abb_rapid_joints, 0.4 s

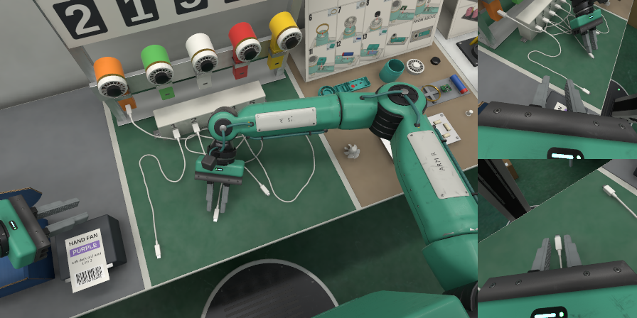R joints 78 19 -93 93 -51 77 -87, 423 61 34, -68 35 -64, 46 89 0, 23. L joints 115 90 -111 122 -53 56 -48, 472 325 181, 26 -72 -64, -94 -34 1, 27. Torso joints 537. Base. Camera 253 84 766, 34 -15 -93, -34 -94 3
T_ROB_R: MoveAbsJ [78.1,19.1,-93.2,92.8,-51.3,76.8,-87.3], vmax, fine, tool0;
T_ROB_R: g_MoveTo 22.8;
T_ROB_L: MoveAbsJ [114.7,90.0,-111.0,121.7,-53.0,55.7,-48.3], vmax, fine, tool0;
T_ROB_L: g_MoveTo 26.8;
Set_torso [537.3];
Set_base [0.0,0.0,0.0];

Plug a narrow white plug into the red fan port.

T_ROB_R: MoveAbsJ [76.7,18.9,-93.8,92.5,-52.6,75.8,-87.9], vmax, fine, tool0;
Set_base [-0.1,0.0,0.0];
